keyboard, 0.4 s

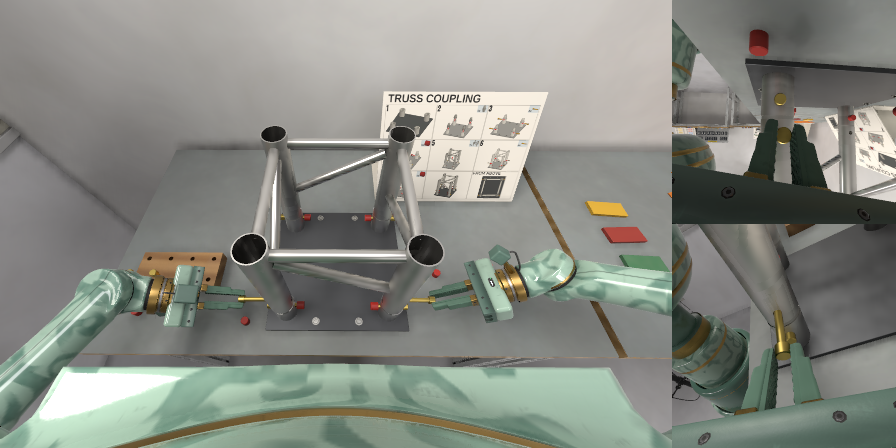R 212 542 162, -87 49 -7, 1 17 99, 15. L -207 542 164, 87 48 9, 0 -18 98, 14. Base. Head 0 57. Camera 637, 0 84 54, 100 0 0

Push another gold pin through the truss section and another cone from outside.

R> a4 x15 L> d4 x14
